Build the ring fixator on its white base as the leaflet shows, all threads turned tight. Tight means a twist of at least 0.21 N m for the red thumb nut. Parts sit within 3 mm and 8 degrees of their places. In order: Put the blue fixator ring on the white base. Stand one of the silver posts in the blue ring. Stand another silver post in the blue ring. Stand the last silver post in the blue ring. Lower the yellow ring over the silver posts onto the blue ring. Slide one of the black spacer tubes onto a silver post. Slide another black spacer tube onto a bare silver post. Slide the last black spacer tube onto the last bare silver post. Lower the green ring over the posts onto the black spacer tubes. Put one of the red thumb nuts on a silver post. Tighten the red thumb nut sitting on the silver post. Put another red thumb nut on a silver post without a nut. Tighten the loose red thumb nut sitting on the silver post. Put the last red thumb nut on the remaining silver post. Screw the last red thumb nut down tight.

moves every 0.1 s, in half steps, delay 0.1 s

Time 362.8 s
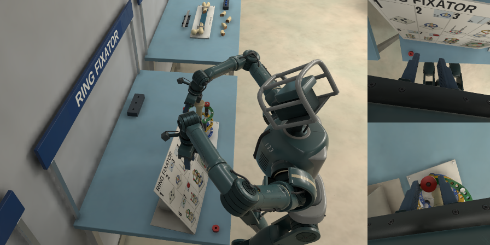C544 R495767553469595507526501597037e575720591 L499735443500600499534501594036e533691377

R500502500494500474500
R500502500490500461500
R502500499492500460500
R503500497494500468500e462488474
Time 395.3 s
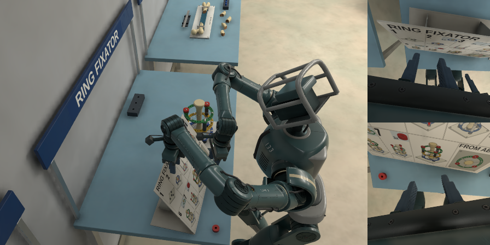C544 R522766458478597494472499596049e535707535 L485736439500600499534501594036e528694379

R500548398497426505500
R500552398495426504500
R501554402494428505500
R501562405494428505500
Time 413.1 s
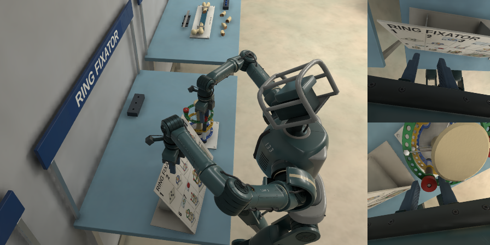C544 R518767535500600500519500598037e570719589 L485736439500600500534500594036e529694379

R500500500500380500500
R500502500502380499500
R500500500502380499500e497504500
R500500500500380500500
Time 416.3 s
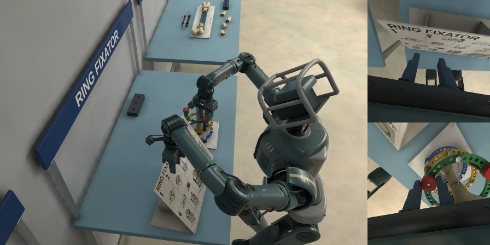C544 R518768536501600500434501576029e569722589 L485736439500600499534501594036e529694379

R497500500500622503500e504490499
R497500500500622503500
R497500500500622503500e506484498
R497500500501622502500
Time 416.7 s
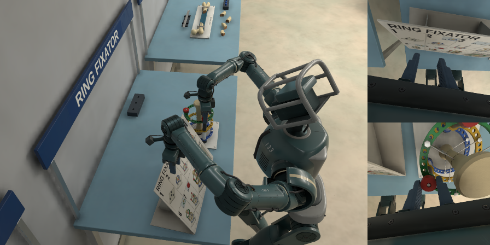C544 R518768535500600499518500598029e570720589 L485736439500600500534500594036e529694379

R497500500501622502500
R497500500500620500500
R497500500500620500500e504486499
R498500501501622502500
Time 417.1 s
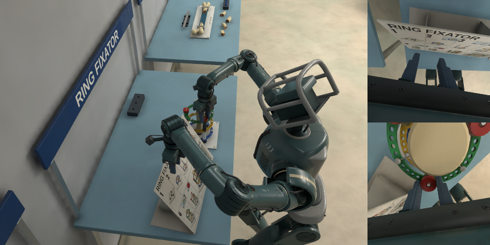C544 R518768535500600499592500538029e571717589 L485736439500600500534500594036e529694379

R498500501501622502500
R498500501500622503500
R498500501500606503510e506486498
R498500501500524500508
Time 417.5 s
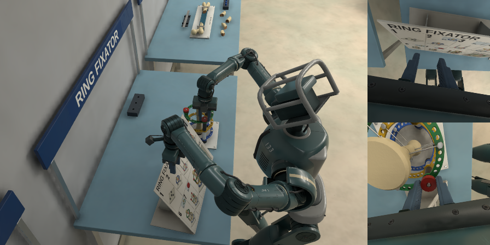C544 R518768535500600500594500466032e572715588 L485736439500600500534500594036e529694379

R499500498500434500500
R500500500500388500500
R500500500500378500500
R500500500500378500500e498508501
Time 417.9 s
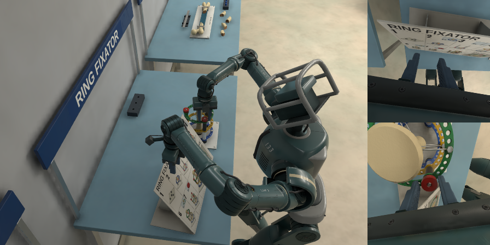C544 R518768535500600500595500530037e571717589 L485736439500600500534500594036e529694379

R500500500500378500500
R500498500500378500500
R500500500502378499500
R500502500502378499500e496508501
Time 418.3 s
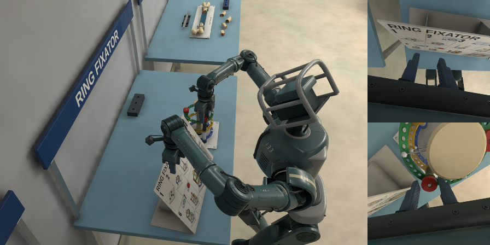C544 R518768535500600500537500593037e570720589 L485736439500600500534500594036e529694379

R500500500500378500500
R500500500500378500500
R501500502500378500500
R500500500499378498500e497506500
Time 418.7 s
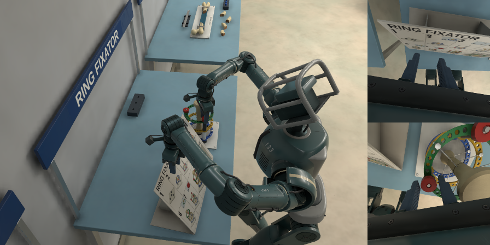C544 R518768535500600500441500581037e569722589 L485736439500600500534500594036e529694379

R500500500500378500500
R500500500502378499500
R500502500502378499500
R500500500500378500500e497508500
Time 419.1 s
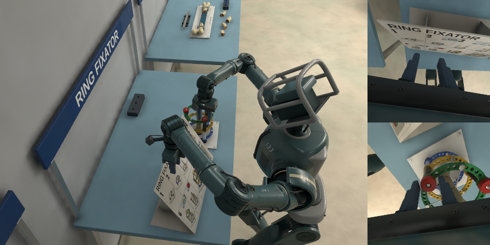C544 R518768535500600501401500516037e569724589 L485736439500600500534500594036e529694379

R500500500499380498500
R500500500500378500500
R500502500500378500500e496508498
R500500500502378499500
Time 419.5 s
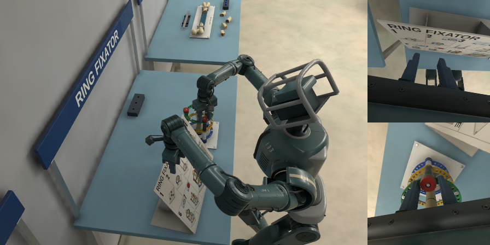C544 R518768535500600500425500434037e568726590 L485736439500600500534500594036e529694379

R500498500502378499500
R500500500499378498500e497508500
R500502500499378498500
R500500500500378500500
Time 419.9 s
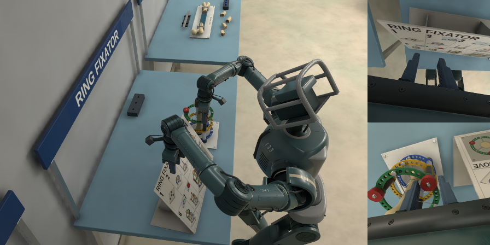C544 R518768536500600500505500400037e568728590 L485736439500600500534500594036e529694379

R502500499500386500500e500504500
R500500500500428500500
R500500500500474500500
hold
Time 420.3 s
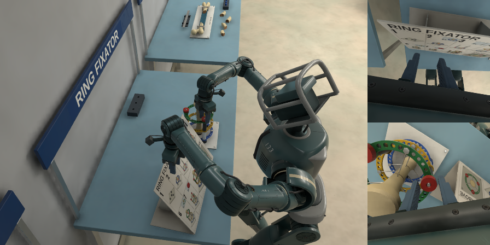C544 R518768535500600500556500417037e568728590 L485736439500600500534500594036e529694379

hold
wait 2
R500500500500548500463
R500500500500598500500
R500500500500620500500
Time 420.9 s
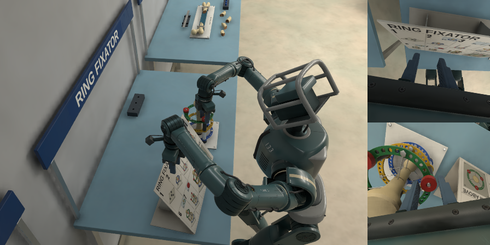C544 R518768535500600500525500403030e568728590 L485736439500600500534500594036e529694379

R500500500500620500500e502488499
R500500500500620500500
R500500500501620502500
R500500500501620502500e502490499
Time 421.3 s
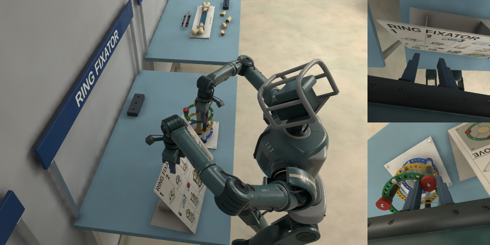C544 R518768536500600500441500419029e568726590 L485736439500600500534500594036e529694379

R500500500501622502500
R499500498500622500500
R499500498500620500500e503490500
R499500498498620501500
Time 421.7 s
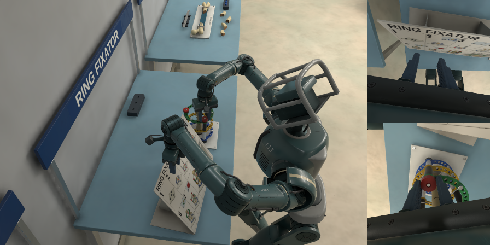C544 R518768536501600500400501505029e569724589 L485736439500600499534501594036e529694379

R499500498500620503500
R499500498501620502500e504486499
R499500498501620502500
R499500498500622503500
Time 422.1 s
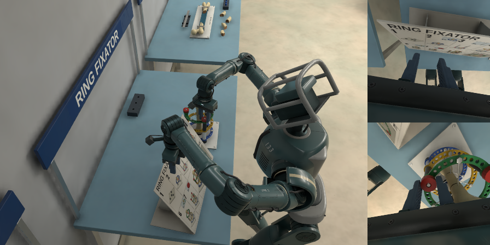C544 R518768536501600500432500573029e569722589 L485736439500600499534500594036e529694379

R497500500500622503500
R497500500500620503500e504488499
R497500500501620502500
R497500500501620502500
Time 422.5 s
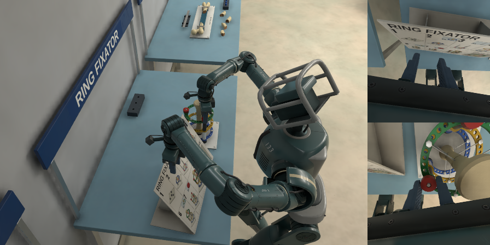C544 R518768535501600500525500597029e570720589 L485736439500600500534500594036e529694379

R497500500500620500500e504488499
R497500500501620502500
R497500500501622502500
R498500501500622503500
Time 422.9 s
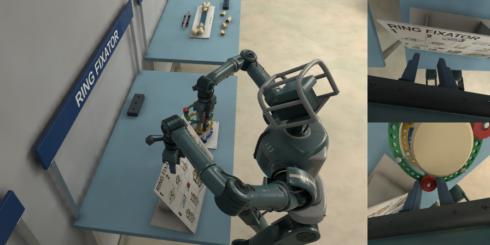C544 R518768535500600500585500552029e571718589 L485736439500600500534500594036e529694379

R498500501500620503500e506484498
R498500501500620500500
R498500501500606500510
R498500501500524500508
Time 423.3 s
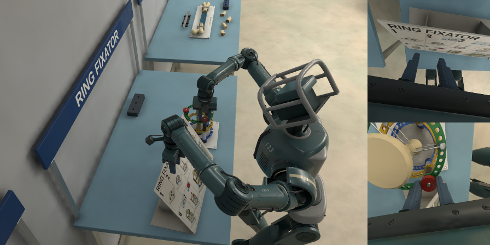C544 R518768535500600500596500471030e571715588 L485736439500600500534500594036e529694379

R498500501500432500500
R500500500500386500500e498508501
R500500500500380500500
R502500499500378500500
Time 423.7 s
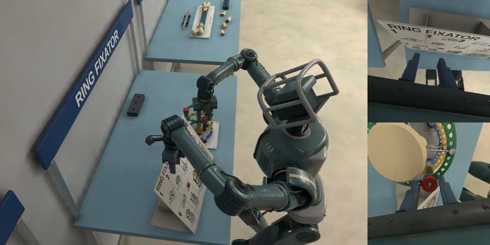C544 R518768535500600500589500545037e571717589 L485736439500600500534500594036e529694379

R500500500500378500500
R500500500500378500500e496510501
R500500500500378500500
R500500500500378500500
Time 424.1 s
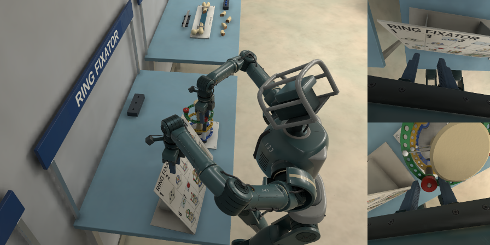C544 R518768535500600499531501595037e570720589 L485736439500600500534500594036e529694379

R500502500502378499500e497504500
R500500500502378499500
R502498499500378500500
R500500500499378498500
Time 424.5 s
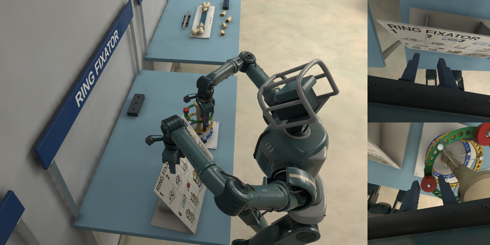C544 R518768535500600500437500578037e569722589 L485736439500600500534500594036e529694379

R500502500500378500500
R500500500500378500500e497506500
R500500500500380500500
R500500500502378499500
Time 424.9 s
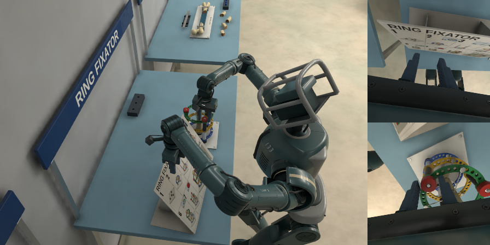C544 R518768535500600500401500511037e569724590 L485736439500600500534500594036e529694379

R500502500502378499500
R500500500499378498500e500502500
R500500500499378498500
R500498500500378500500
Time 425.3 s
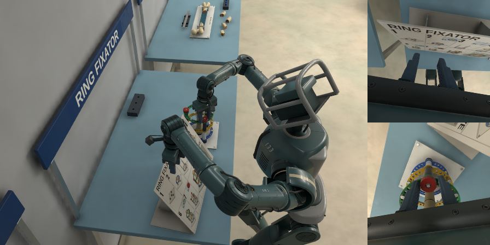C544 R518768535500600500429500429037e568725590 L485736439500600500534500594036e529694379

R500500500500378500500
R500500500500378500500
R500500500502378499500e497506500
R500500500502378499500
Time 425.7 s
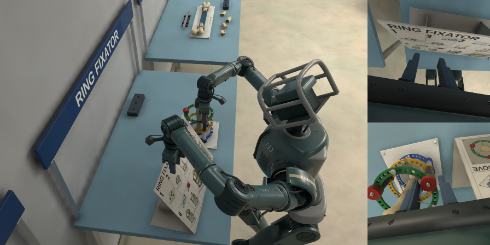C544 R518768535500600500511500401037e568728590 L485736439500600500534500594036e529694379

R500500500500394500463
R500502500500476500500
R500500500500562500500e503490500
R500500500500606500500
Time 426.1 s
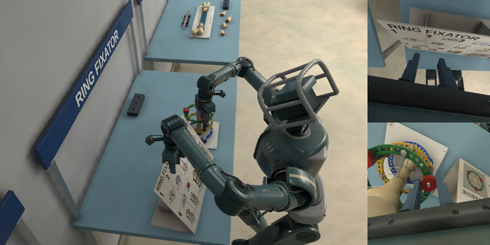C544 R518768535500600500532500405028e568728590 L485736439500600500534500594036e529694379

R500500500500616500500
R500500500500616500500
R500500500501616502500e503490500
R500500500501616502500
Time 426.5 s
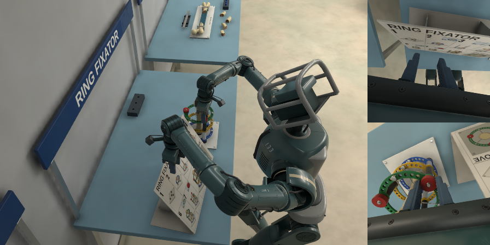C544 R518768536500600500450500413028e568726590 L485736439500600499534500594036e529694379

R500500500501616502500
R499500498500616500500e502490499
R499500498500614500500
R499500498501616502500
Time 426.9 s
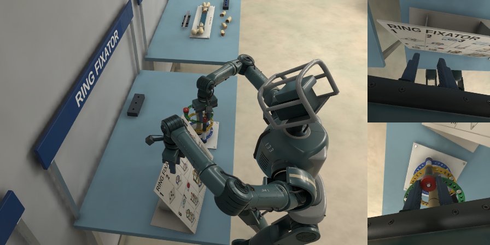C544 R518768536501600500400501490028e568725589 L485736439500600500534500594036e529694379

R499500498500616503500
R499500498500616503500e506488500
R499500498500616503500
R499500498500616503500
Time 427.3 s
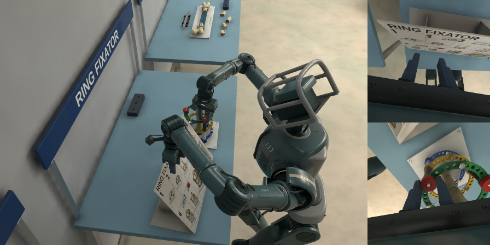C544 R518768536501600500420501560028e569723589 L485736439500600500534500594036e529694379

R499500498500616503500e504490499
R497500500501616502500
R497500500501616502500
R497500500501616502500
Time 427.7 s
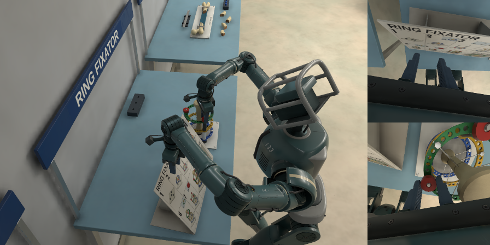C544 R518768535501600500493501600028e570721589 L485736439500600500534500594036e529694379

R497500500501616502500e504486499
R497500500501614502500
R497500500501614502500
R498500501501616502500
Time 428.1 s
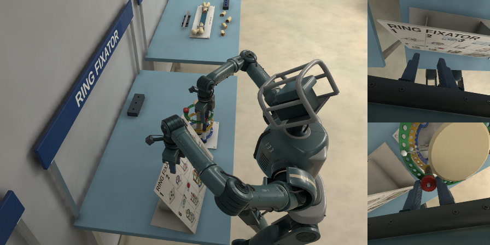C544 R518768535500600499569500572028e570719589 L485736439500600500534500594036e529694379

R498500501501616502500e504486499
R498500501501616502500
R498500501501608502500
R498500501500570500500
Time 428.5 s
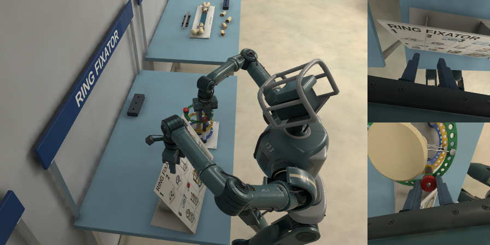C544 R518768535500600500600500492029e571717589 L485736439500600500534500594036e529694379

R498500501498528501500
R497500500498508501500
hold
hold
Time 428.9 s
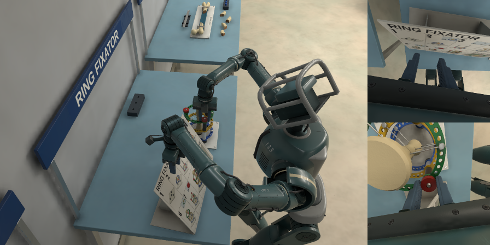C544 R518768535500600500599500486029e571717589 L485736439500600500534500594036e529694379

R497500500500502500510
R497500500500502500508
R500500500
hold
R503500500500492500500
